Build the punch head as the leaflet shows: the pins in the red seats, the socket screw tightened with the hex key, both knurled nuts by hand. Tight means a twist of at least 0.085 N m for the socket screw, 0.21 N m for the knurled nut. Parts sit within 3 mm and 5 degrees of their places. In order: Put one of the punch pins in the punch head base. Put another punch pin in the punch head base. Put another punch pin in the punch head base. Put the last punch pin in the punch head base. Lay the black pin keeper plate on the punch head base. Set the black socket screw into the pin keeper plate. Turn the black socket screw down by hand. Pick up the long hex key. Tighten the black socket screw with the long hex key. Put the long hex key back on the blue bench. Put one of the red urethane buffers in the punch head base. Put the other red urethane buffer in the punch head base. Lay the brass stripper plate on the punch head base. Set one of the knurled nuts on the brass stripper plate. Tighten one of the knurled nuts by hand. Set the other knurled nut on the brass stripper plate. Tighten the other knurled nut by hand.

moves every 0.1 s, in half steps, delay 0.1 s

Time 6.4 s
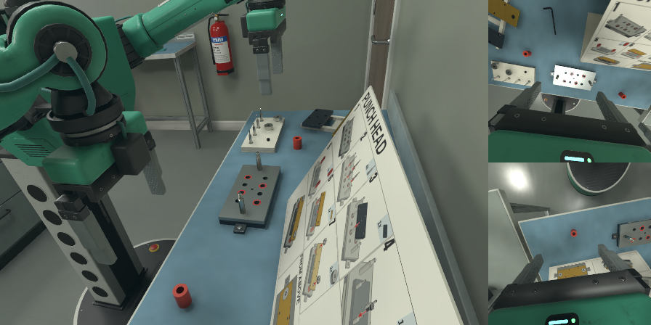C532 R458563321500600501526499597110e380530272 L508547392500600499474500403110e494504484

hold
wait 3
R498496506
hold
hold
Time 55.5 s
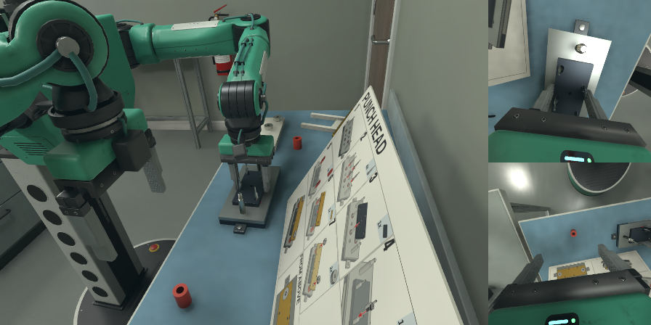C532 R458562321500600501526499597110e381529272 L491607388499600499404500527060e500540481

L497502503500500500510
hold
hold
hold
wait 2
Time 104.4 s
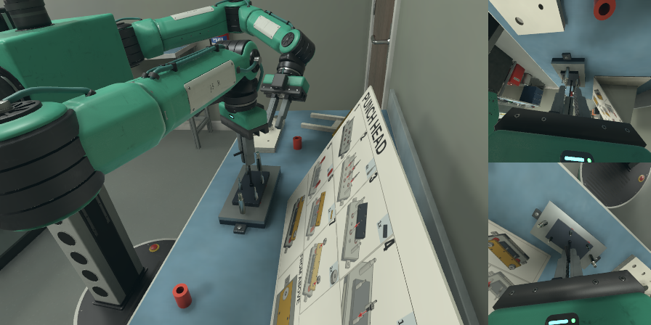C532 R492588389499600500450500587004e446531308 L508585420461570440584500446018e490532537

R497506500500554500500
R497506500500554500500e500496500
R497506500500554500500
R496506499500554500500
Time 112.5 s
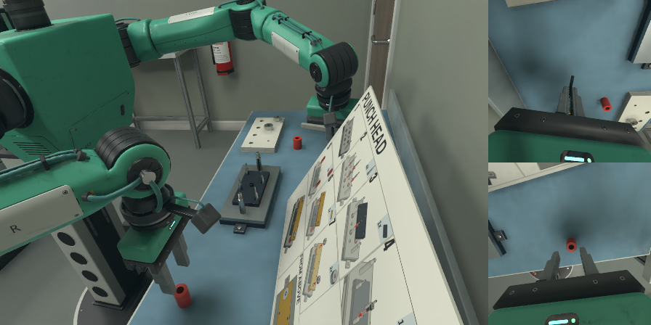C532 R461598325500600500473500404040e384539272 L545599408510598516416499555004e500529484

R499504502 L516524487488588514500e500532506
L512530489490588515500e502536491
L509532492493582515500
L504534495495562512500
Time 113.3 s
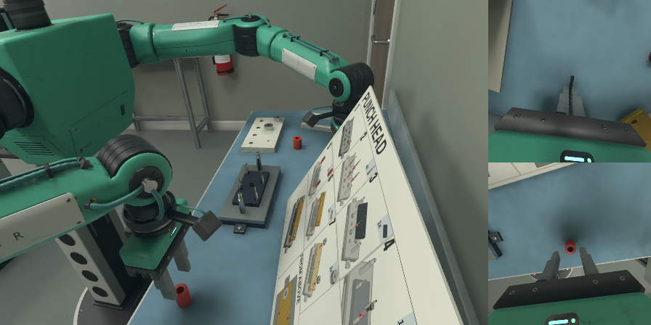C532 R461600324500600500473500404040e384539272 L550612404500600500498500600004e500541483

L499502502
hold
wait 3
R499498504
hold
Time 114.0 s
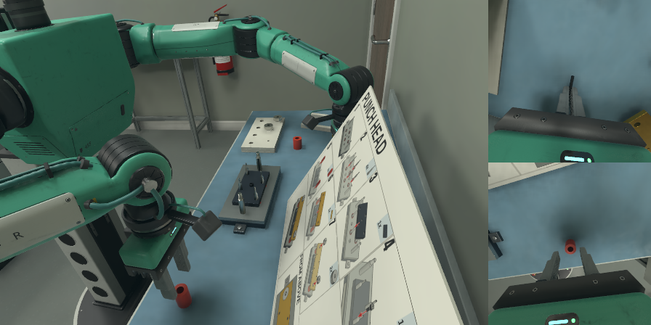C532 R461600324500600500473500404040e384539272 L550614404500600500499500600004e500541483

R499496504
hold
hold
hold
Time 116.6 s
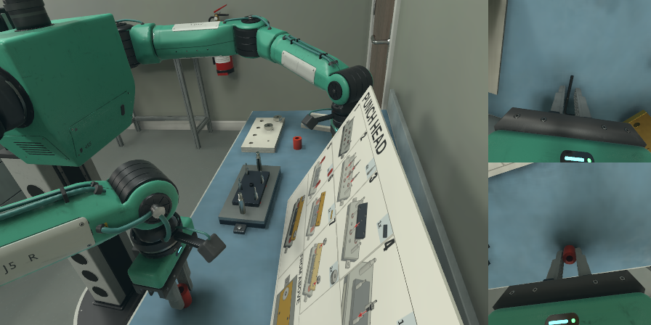C532 R461609324500600500472500404023e384542273 L550614405501600500499500600018e500541483

R512444526 L481450528500508500500
R522434548e552480510 L466446550502512501500e501464561
R532434570e575476520 L454450569500516503500e496460581
R539444581 L448460579500520503500
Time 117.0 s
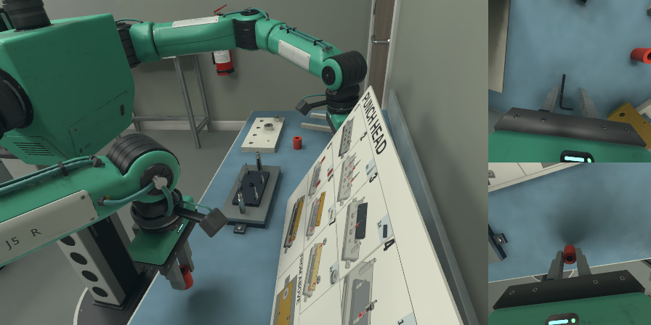C532 R463601327500600501472500404023e389539273 L547606408501600500502500600040e501536491

R544456585 L444470584500520503500
R545462586 L441476584502520501500
R545470589 L441486581502518501500
R545476591498500499500 L446494575499518502500
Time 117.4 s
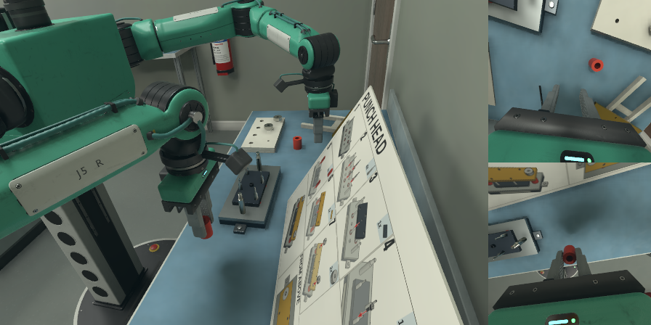C532 R473590345499600500472500404023e408536279 L536598426500600500518500598040e499531512

R544484590e591486557 L459502560499512502500e482496558
R542492583e581488556 L472510542502508501500e487500536
R534502565e560498543 L483510520502504501500
R522510545 L491510508
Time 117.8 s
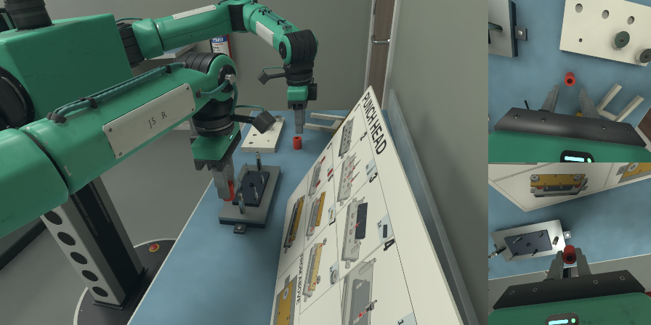C532 R483586364499600499472499404023e427533290 L528598439500600500527500596040e495530525

R512512523 L496504502
R501510508 L496504502
R499506502
hold
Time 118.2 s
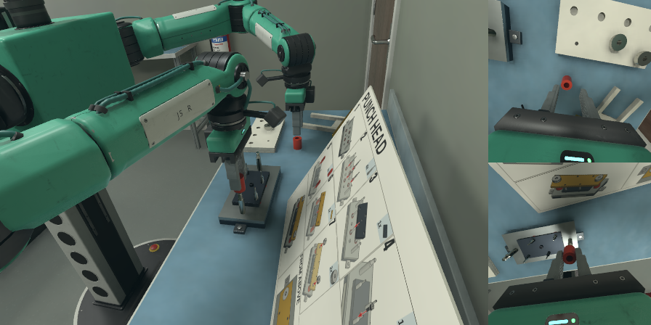C532 R486589370499600500472500404023e432534295 L527600440500600500527500596040e494531527

hold
hold
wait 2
R497498497 L498498499
hold
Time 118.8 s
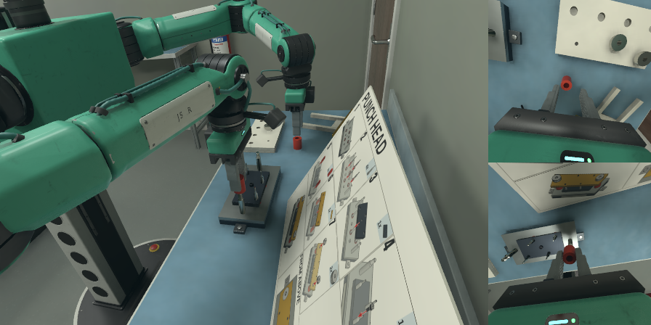C532 R487589370500600500473500404023e432535295 L527600440500600500527500596040e494531527

L498498499
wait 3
R497500500
R497504500503500500500
R497508500
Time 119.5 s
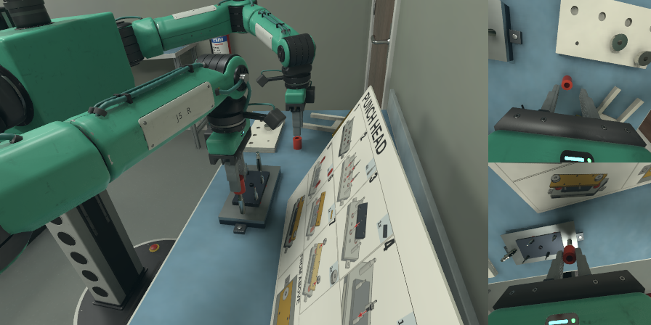C532 R486589370500600500473500404023e432535294 L527600440500600500527500596040e495531526

R498508499
R497510500
R497510500
R497510500
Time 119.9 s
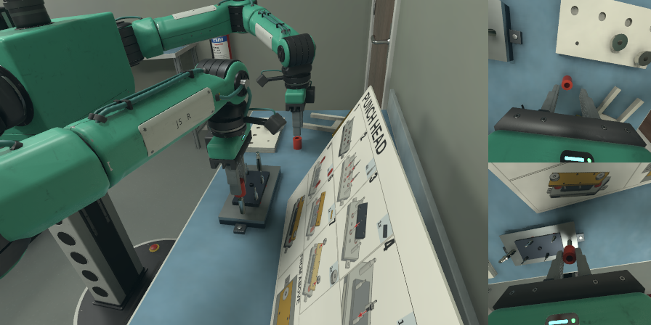C532 R486591370500600501473501404023e432536294 L527600440500600500527500596040e495531526

R497508500
R497510500
R499510502
R500510500
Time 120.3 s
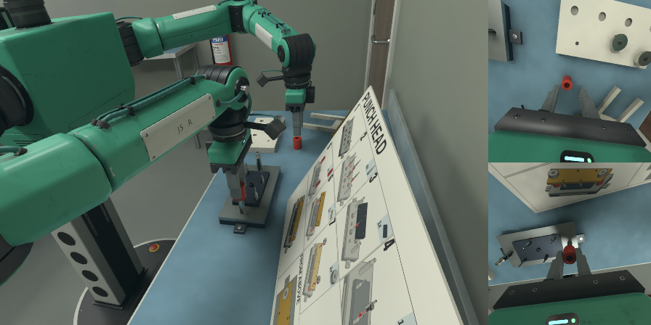C532 R486594370500600501472501404023e432537294 L527600440500600500527500596040e495531526

R499508502
R497510500
R497510500
R497510500
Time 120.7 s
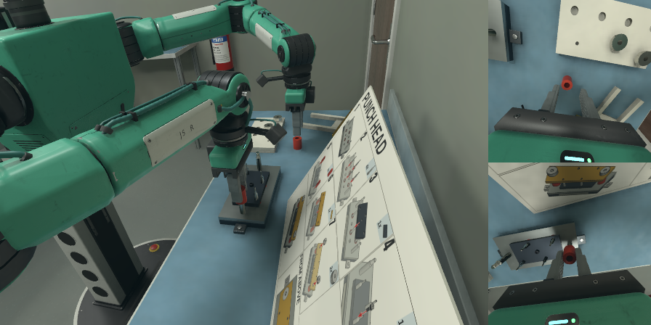C532 R486596370500600501472501404023e432539294 L527600440500600500527500596040e495531526

R499510502
R499510502
R499508502
R497508500
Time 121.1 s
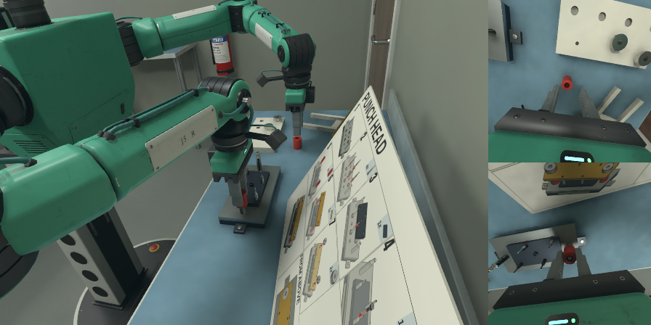C532 R486599370500600501472501404023e432540294 L527600440500600500527500596040e495531526

R497510500
R497510500
R499510502
R499510502
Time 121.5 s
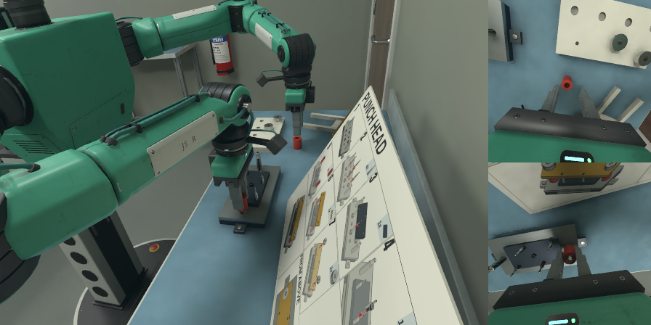C532 R486601370500600501472501404023e432541294 L527600440500600500527500596040e495531526

R497510500
R497510500
R497508500
R499504502
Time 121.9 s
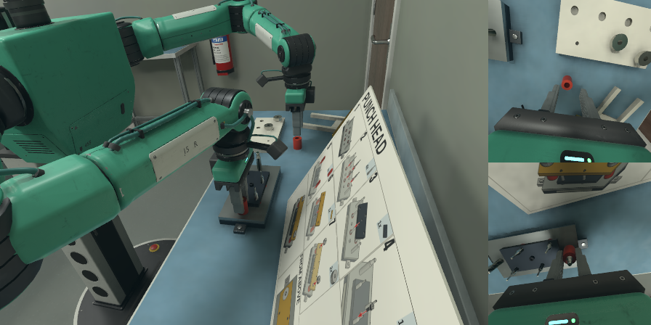C532 R486603370500600501472501404023e432542294 L527600440500600500527500596040e495531526

hold
hold
R499502502500498500511 L495512496
L492526491
L494538492
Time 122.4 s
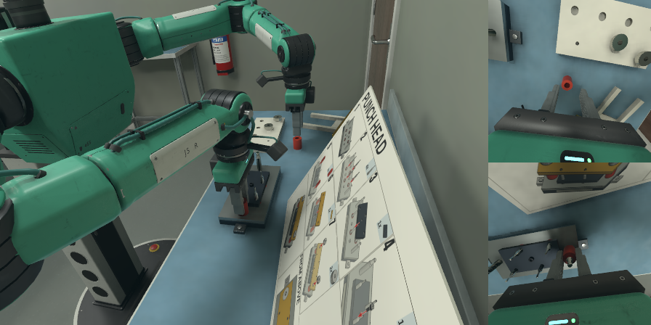C532 R486604370499600501473501404023e432543294 L526601439500600500527500596040e495531526

L495538496
L497530500
L497518500
hold
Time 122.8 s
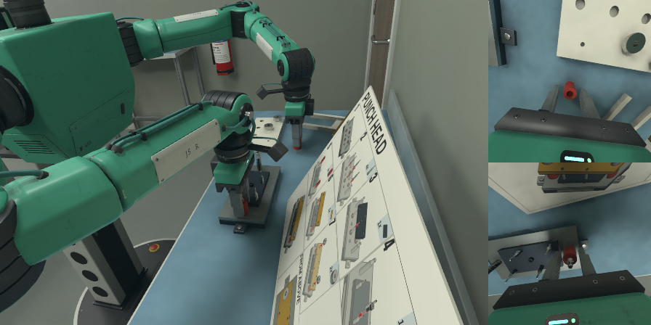C532 R486604370499600501473501404034e432543294 L526609438500600501527500596040e495535525

hold
L499498502500500500470
R497498500
hold
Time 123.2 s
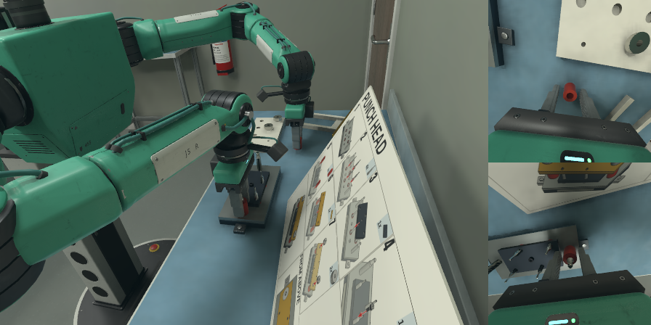C532 R486604370499600501473501404034e432543294 L526610438500600500527500596037e495536525

hold
hold
hold
R497480500 L498482499
R498460499e500478497 L494464495
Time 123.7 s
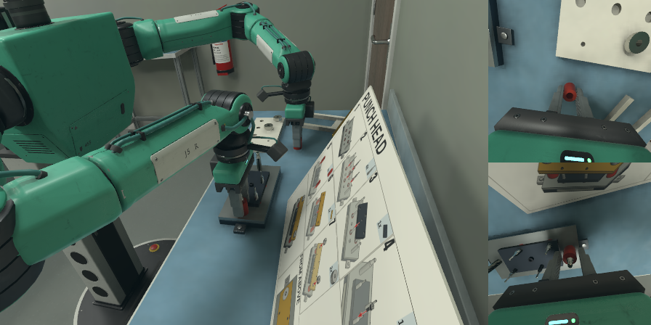C532 R486604370499600501473501404034e432543294 L526610438499600501527500596024e495536525

R495432490e495462493 L478442479498500499500e502474491
R487414478e483458483 L462432462e505464478
R475412458e464462472 L447432445
R465424439e449466464 L440444435
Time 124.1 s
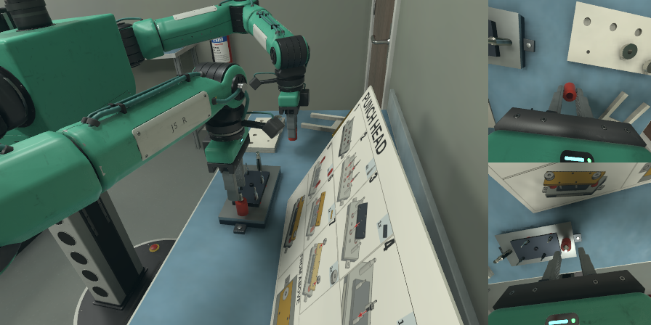C532 R485589367500600501473501404034e430536292 L521598433500600499527500596024e496530523

R460442424 L433456430500500500500
R456454415 L433462427
R453468410 L432474429
R452478409 L435482431e511488438
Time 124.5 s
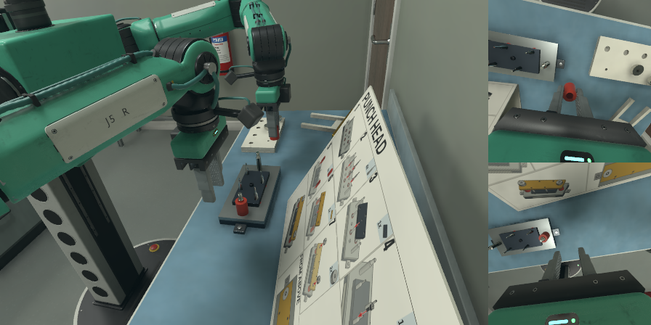C532 R476578350500600501473501404034e415531283 L507589418500600500527500596024e498526513

R451488406 L447494445e509494447
R452496409 L464502462e505498460
R453506413 L482508482
R457514418 L491508495
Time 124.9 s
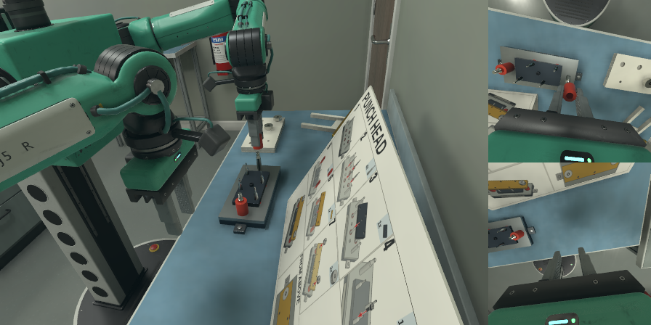C532 R466576331500600501473501404034e395532275 L497588407500600500527500596024e499524501

R465518436497502500500 L497506500497500500500
R475520458 L499504502
R487518478
R495514493 L499500504
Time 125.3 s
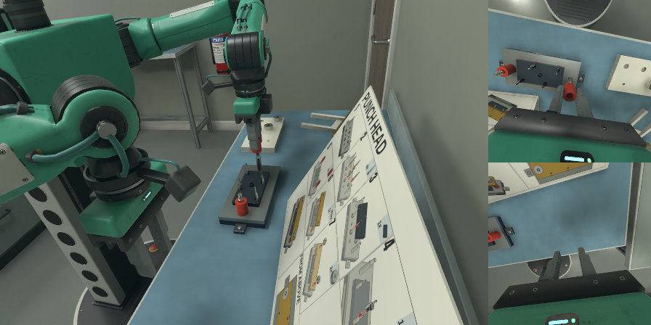C532 R460580319500600500473500404034e380535272 L497590407500600499527501596024e500525501

R498508499
hold
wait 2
R499498504
hold
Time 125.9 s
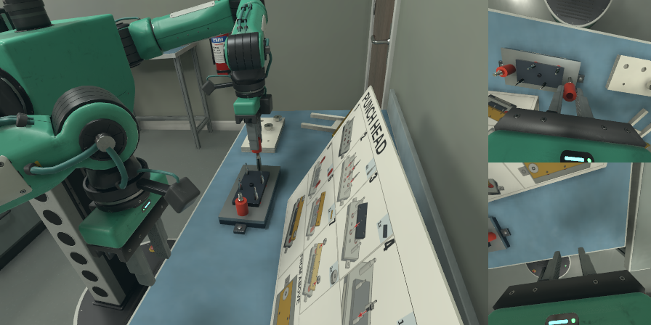C532 R459582317500600500473500404034e379535272 L497590407500600498527501596024e500525501

L499498504
hold
hold
hold
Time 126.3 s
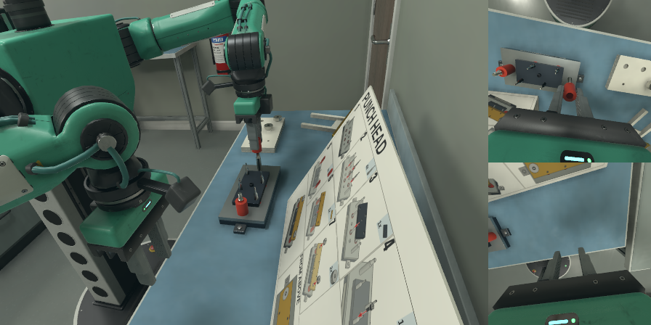C532 R459582318500600500473500404034e379535272 L497590407500600498527502596024e500525501

L499500502
L502502501503500500500
L502504501
L499506502
L497510503
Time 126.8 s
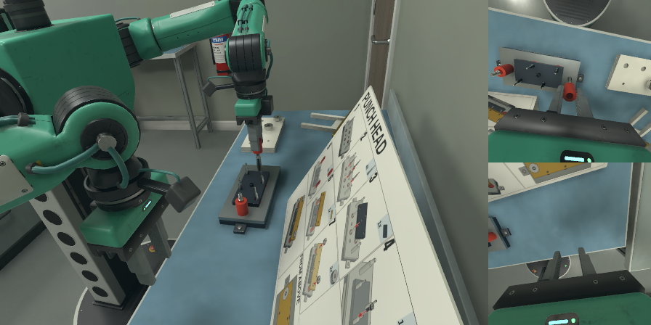C532 R459582318500600500473500404034e379535272 L497591407500600500527500596024e500525500

L497510503
L500510503
L500510503
L499510502
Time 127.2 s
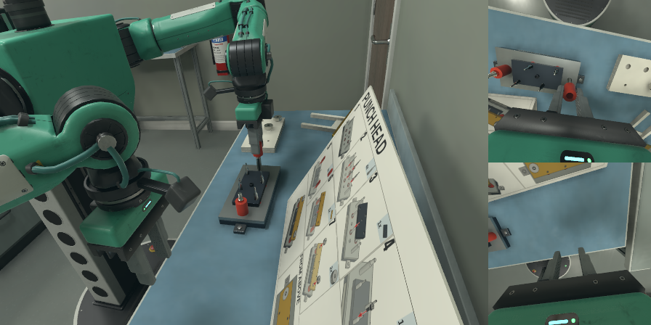C532 R459582318500600500473500404034e379535272 L497593407500600500527500596024e500526500

L499508502
L499508502
L497510503
L497512503
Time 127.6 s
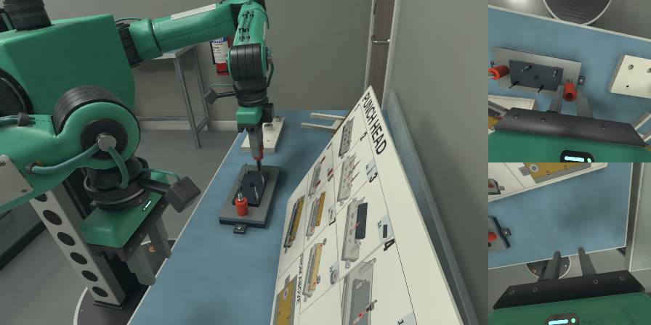C532 R459582318500600500473500404034e379535272 L497595407500600500527500596024e500527500

L499510502
L499508502
L497510503
L500510503
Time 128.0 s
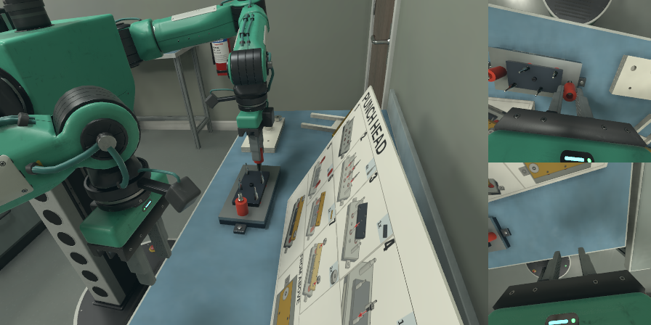C532 R459582318500600500473500404034e379535272 L497598407500600500527500596024e500529500

L500510503
L499508502
L499510502
L499510502
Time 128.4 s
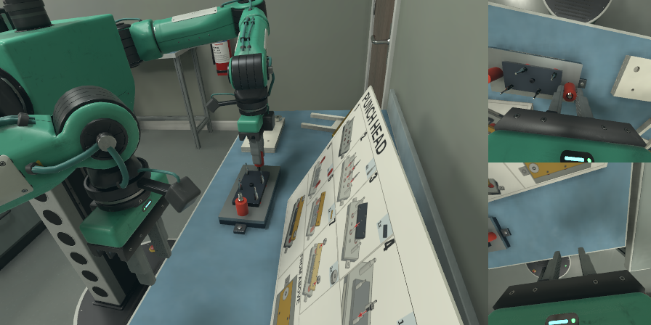C532 R459582318500600500473500404034e379535272 L497600407500600500527500596024e500530500

L499510502
L499508502
L499510502
L499510502
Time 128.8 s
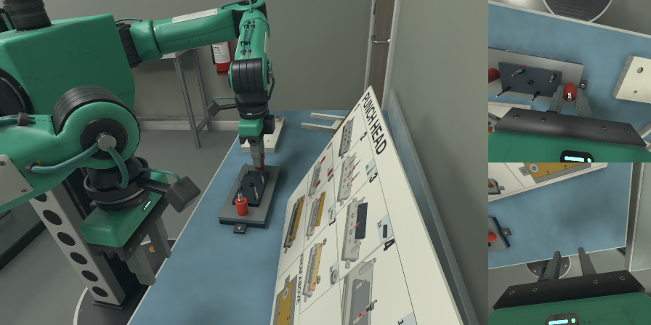C532 R459582318500600500473500404034e379535272 L497602407500600500527500596024e500532499

L499510502
L499506502
hold
hold
L500502503500500500511
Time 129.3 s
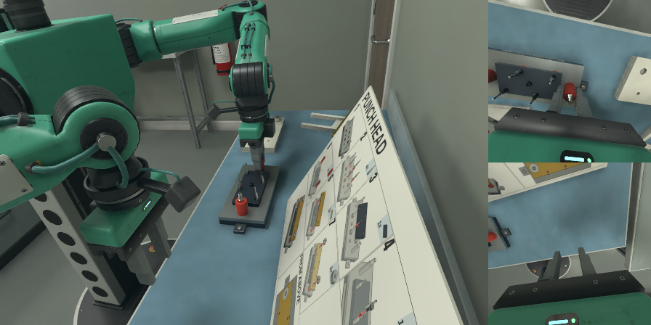C532 R459582318500600500473500404034e379535272 L497604407500600500527500596024e500533499

hold
hold
hold
L497496503
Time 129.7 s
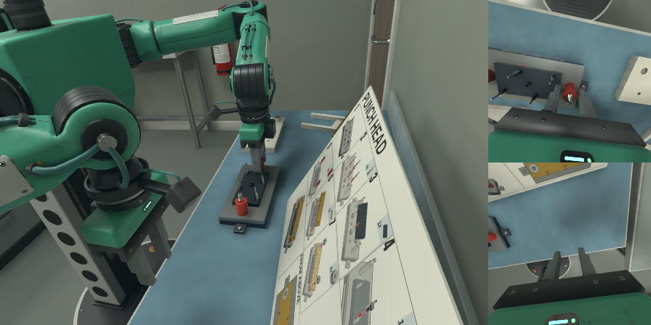C532 R459582318500600500473500404034e379535272 L497605407500600500527500596035e500533499

hold
hold
hold
L499482502e500486497
L502464504
